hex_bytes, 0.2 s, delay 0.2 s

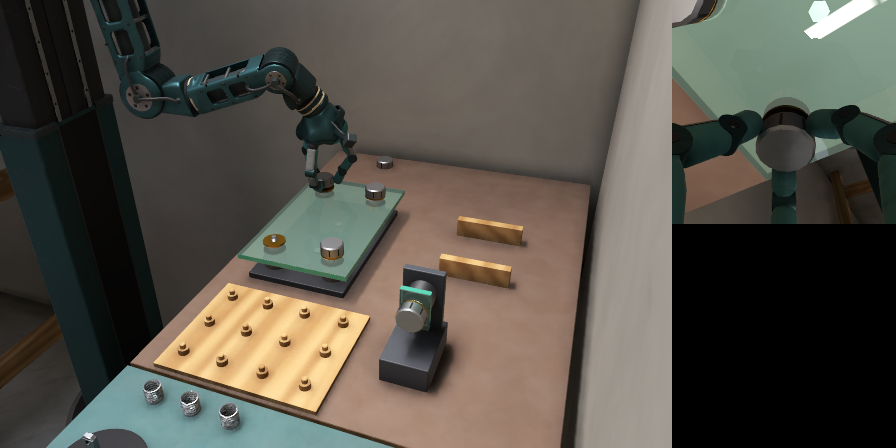R -40 539 1104, 1 100 7, -99 1 -10, 36, tips 0 -26 152, 23 13 151, -23 13 152. Base. Camera 619, -2 51 86, 100 3 0

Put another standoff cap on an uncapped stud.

8048048037F77FF7D696480076380188985280D782853801800800800
